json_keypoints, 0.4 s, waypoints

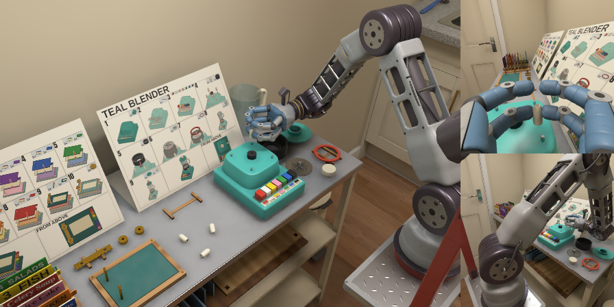R 851 119 167, 18 98 -5, 98 -18 -4, 5, tips 19 -11 130, 18 11 131, -18 12 131, -18 -12 131. Base. Camera 139 881 924, 56 -54 -63, -68 -73 2
{"arm": {"points": [829.0, 1.1, 172.7, 838.1, 121.3, 167.3, 863.0, 116.7, 166.2], "thumb": [18.6, -10.7, 130.3], "index": [18.4, 10.7, 130.6], "middle": [-18.4, 12.3, 131.1], "ring": [-18.4, -12.4, 130.9]}, "base": [0.0, 0.0, 0.000]}

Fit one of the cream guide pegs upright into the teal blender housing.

{"arm": {"points": [831.0, -4.9, 154.0, 839.3, 115.4, 153.1, 863.9, 111.1, 152.9], "thumb": [18.6, -10.6, 130.3], "index": [18.4, 10.8, 130.0], "middle": [-18.4, 2.3, 126.1], "ring": [-18.4, -2.4, 125.9]}, "base": [0.1, 0.0, 0.000]}
